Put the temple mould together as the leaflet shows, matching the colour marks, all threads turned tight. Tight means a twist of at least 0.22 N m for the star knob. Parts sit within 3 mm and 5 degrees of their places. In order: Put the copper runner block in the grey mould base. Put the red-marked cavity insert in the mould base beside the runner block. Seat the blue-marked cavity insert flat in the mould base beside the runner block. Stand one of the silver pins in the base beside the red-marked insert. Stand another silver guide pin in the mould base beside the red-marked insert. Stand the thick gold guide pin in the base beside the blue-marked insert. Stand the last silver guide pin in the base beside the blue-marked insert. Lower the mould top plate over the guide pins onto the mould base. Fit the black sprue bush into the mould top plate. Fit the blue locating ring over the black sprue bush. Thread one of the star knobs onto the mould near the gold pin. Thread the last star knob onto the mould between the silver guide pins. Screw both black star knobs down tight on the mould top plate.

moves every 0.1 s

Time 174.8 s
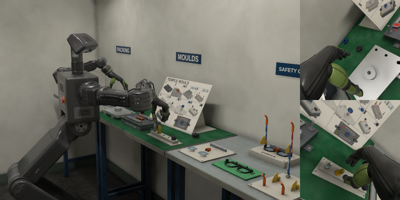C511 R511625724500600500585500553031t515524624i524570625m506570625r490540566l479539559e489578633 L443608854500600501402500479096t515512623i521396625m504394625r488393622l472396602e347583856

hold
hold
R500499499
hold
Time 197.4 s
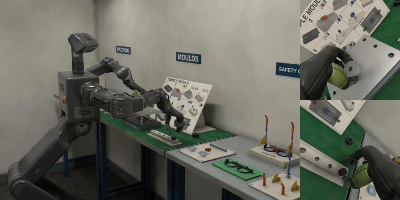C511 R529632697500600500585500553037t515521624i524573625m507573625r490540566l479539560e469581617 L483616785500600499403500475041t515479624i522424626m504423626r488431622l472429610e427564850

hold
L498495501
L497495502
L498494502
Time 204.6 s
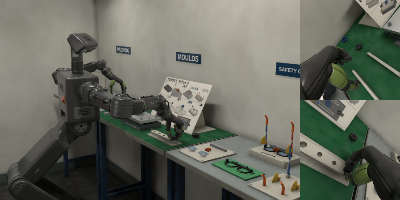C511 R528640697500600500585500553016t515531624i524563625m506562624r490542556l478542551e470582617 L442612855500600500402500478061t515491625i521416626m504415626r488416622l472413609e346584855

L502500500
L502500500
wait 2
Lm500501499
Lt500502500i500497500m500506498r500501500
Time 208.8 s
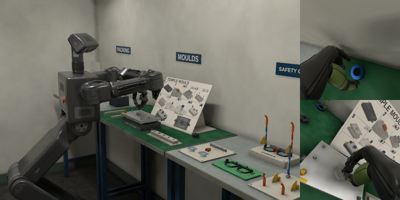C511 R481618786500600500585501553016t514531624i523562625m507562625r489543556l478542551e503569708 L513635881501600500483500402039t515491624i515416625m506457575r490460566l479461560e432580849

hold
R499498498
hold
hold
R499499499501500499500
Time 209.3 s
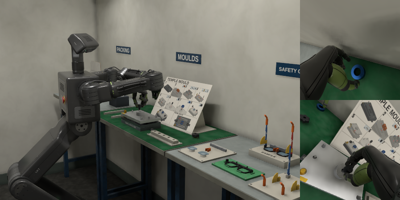C511 R481618785499600500585501553016t514531624i523562625m507562625r489543556l478542551e503568708 L513635881501600500483500402039t515491624i515416625m506457575r490460566l479461560e431580849

R499500499501500498500
R498501499502500496500
R499501499502500495500
R499501499502500496500
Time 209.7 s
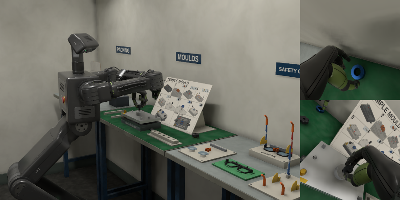C511 R481619786505600502584495553016t514531624i523562625m507562625r489543556l478542551e503568709 L513635881501600500483500402039t515491624i515416625m506457575r490460566l479461560e431580849

R499501499502500496500
R499502499502500496500
R500503499
R501503498
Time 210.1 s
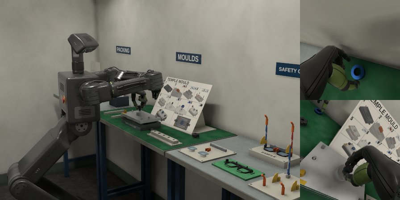C511 R481620786509599504584490553016t514531624i523562625m507562625r489543556l478542551e503569709 L513635881501600500483500402039t515491624i515416625m506457575r490460566l479461560e431580849

R501502498
R501501498
R501501499
R501501499
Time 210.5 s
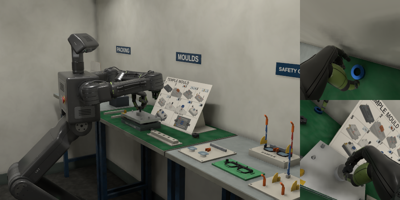C511 R482622786509599504584490553016t514531624i523562625m507562625r489543556l478542551e503570709 L513635881501600500483500402039t515491624i515416625m506457575r490460566l479461560e431580849

R500502499
R500503498
R499504498
R499506499
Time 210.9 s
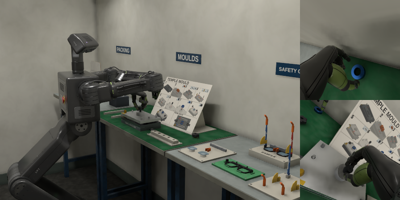C511 R482622785509599505584490553016t514531624i523562625m506562624r489543556l478542551e503570709 L513635881501600500483500402039t515491624i515416625m506457575r490460566l479461560e431580849

R500506499
R500498499500500500500
Rt501518494m500495498
R500498499
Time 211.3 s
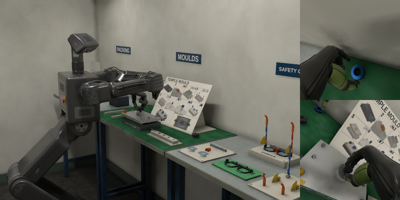C511 R482623786509599505584490553016t514530624i523562625m506562625r489543556l478542551e503571709 L513635881500600500483500402039t515491624i515416625m506457575r490460566l479461560e431580849

hold
hold
hold
Rt502515496i499492497
Rt501506499i500497499m500498499
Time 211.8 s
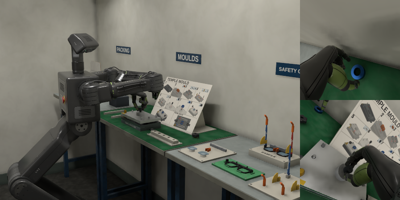C511 R482623786509599505584490553016t514530624i524562625m507562625r489543556l478542551e503571709 L513635881501600500483500402039t515491624i515416625m506457575r490460566l479461560e431580849

Rt500499500i500501500m500501500
Rt500497500i500503500m500503500
R499499498t500496500i499505500m500505500
Rt501495500i500507500m500507500r500499502l500500502
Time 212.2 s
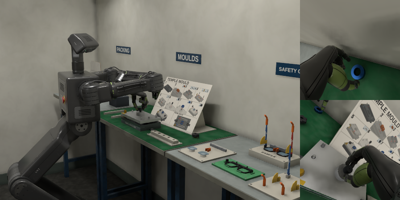C511 R482623786509599505584489553022t514527624i524565625m507565625r489543556l478542551e503571709 L513635881501600500483500402039t515491624i515416625m506457575r490460566l479461560e431580849

Rr500498506l501498505
Rt501498500i500503500r500498504l500499503
R500499499r501497504l501498505
R500496499r500499505l501499504
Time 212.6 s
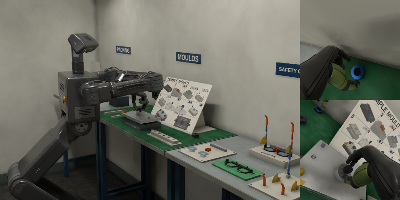C511 R482623786509599505584489553031t515524624i523570625m507570625r490541561l478540555e503571709 L513635881501600500483500402039t515491624i515416625m506457575r490460566l479461560e431580849

R499492499499500500500t500502500i500498500m500498500r500500505l501499504
R500489498498500504500t501505500
R500487498496500508500t500503500i500497500m500498500
R501490498497500507500t500504500i500495500m500496500r500500501
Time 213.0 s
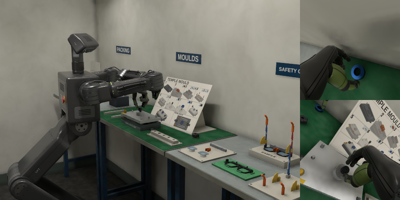C511 R482618785502600500585498553025t515527624i523567625m507568625r490540565l479539559e504569708 L513635881501600500483500402039t515491624i515416625m506457575r490460566l479461560e431580849

R500495499t500504500
R499498499i500496500m500496500
Rt500501500i500499500m499500500
Rt500506498i500497499m500497499r500500499l500500499
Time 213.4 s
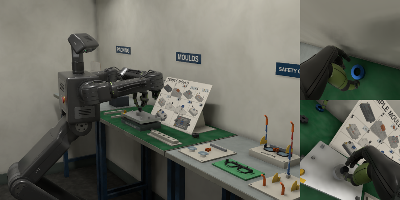C511 R482618785501600500585499553018t515531624i523563625m506565625r490540566l479539559e504569707 L513635881501600500483500402039t515491624i515416625m506457575r490460566l479461560e431580849

Rt500503500i500495500m500496500r500500501l500500501
Ri500496500r500500501
Rt500501501i500497500m500497501r500500501l500500501
Rt500503500i500496500m500496500
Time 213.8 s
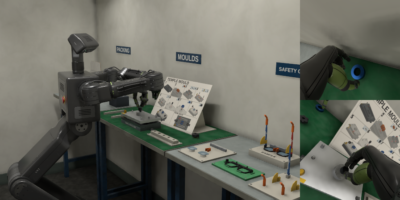C511 R482618785501600500585499553010t515534624i523559625m506560625r490540567l478539560e504569707 L513635881501600500483500402039t515491624i515416625m506457575r490460566l479461560e431580849

Ri500496500m500496500
Rt500504500i500496500m500495500
Ri500495500m500496500
Rt500503500i500495500m500495500
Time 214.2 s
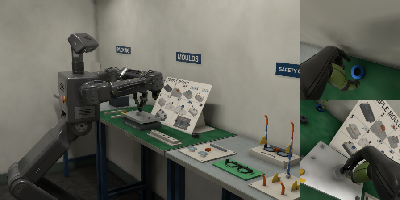C511 R482618785501600500585499553001t515538624i524553625m506555625r490540567l478539560e504569707 L513635881501600500483500402039t515491624i515416625m506457575r490460566l479461560e431580849

Rt500504500m500495500
hold
R500501498t499504500
R500504498t500505498i499496499m500497499r500500499l501500499
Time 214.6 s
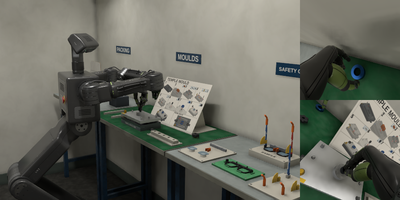C511 R482618785501600500585499553000t515540624i524551626m506551625r490540567l478539560e504569707 L513635881501600500483500402039t515491624i515416625m506457575r490460566l479461560e431580849

R500506499t501513495i498493497m499494497r500500497l501500497
R499509499t501508497i499495498m499496498
R499512498t501507498r500500497
R500513498r500500497l500500498
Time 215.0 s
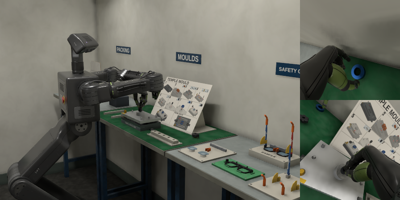C511 R482620785501600501585498553000t515540624i523548624m506548624r490540563l479539557e504570707 L513635881501600500483500402039t515491624i515416625m506457575r490460566l479461560e431580849

R500513498r500501498l500501498
R500513498
R499515498
R499515498
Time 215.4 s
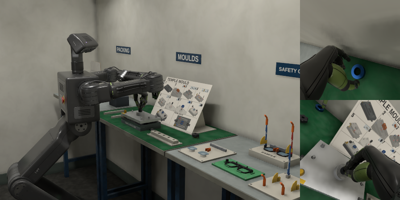C511 R482620785502600502585497553000t514539625i523547624m506548624r490541562l479540555e504571707 L513635880501600500483500402039t515491624i515416625m506457575r490460566l479461560e432580849

hold
hold
R499510498
R499505498
R499500498
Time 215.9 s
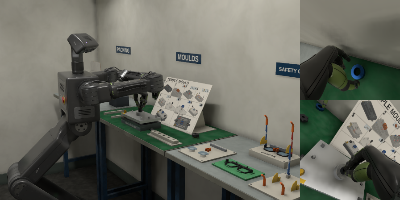C511 R482620785501600501585499553000t514540625i523547624m506548624r490541562l479540555e504571707 L513635881500600500483500402039t515491624i515416625m506457575r490460566l479461560e432581849

R499495498i500499500
R499494498t501502499i501504502m501504501r500500501l500499501
Rt500490500i502514502m501515501r500500502l500499503
Rt500482500i501519501m501517500r500499503l501498503
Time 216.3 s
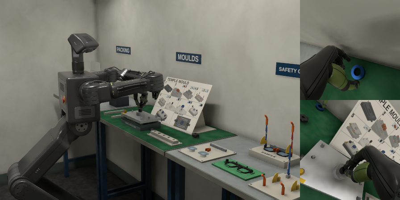C511 R482619785501600500585499553004t515537624i525556627m506557625r490541563l478539557e504570707 L513635881501600500483500402039t515491624i515416625m506457575r490460566l479461560e431580849

Rt500482500i500518500m500518500r500499503
R499499499t500489500i499512499r500500502l500500502
hold
Rr500500501
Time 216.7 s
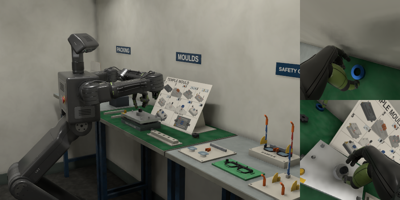C511 R482619785501600500585499553034t515522624i524571626m506571625r490540566l478539560e504570707 L513635881501600500483500402039t515491624i515416625m506457575r490460566l479461560e431580849

hold
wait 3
R501504500t500503500i500497500m500499500e500500500
R502510501t501509499i499495499m500497499r500501498l501500498e500503501
R501511500t500504500i500497500m500499500r500501500l501500500
